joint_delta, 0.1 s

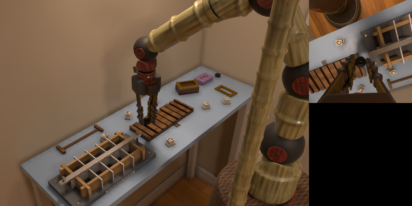R joints -34 -2 25 106 -1 51 -147, 418 261 126, 0 -1 -100, -4 100 -1, 28. Torso joints 138. Camera -440 662 834, 74 -37 -56, -44 -90 2

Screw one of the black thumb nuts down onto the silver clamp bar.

R463516498482514503398472
